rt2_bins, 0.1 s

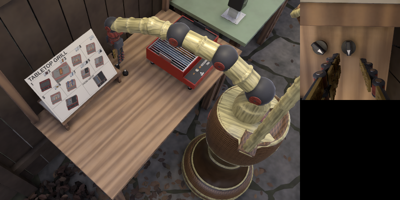R 852 -70 880, 0 0 -100, 98 -18 0, 40. Base. Camera 184 794 2218, 23 -44 -87, -89 -45 0

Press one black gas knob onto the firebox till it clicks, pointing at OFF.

0 128 128 128 128 128 128 178 128 128 128
